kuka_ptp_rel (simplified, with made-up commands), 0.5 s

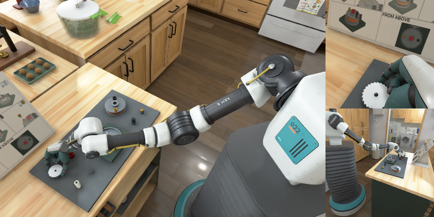R joints 47 5 49 5 -46 48, 735 -268 27, 36 44 -82, 77 -64 0, 30, tips 15 16 125, 15 78 126, 6 43 75, -10 40 66, -22 39 59. Torso joints 365. Camera 505 149 798, -24 -59 -77, -95 31 6

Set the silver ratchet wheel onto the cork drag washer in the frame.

GRIP(11.2)
SET_thumb({thumb_x 0.9, thumb_y 11.3, thumb_z -1.8})
SET_index({index_x 2.0, index_y -12.4, index_z -2.7})
SET_middle({middle_x 0.0, middle_y 0.8, middle_z -2.4})
SET_ring({ring_x 0.1, ring_y -0.3, ring_z -2.4})
SET_little({little_x 0.4, little_y -0.2, little_z -2.1})
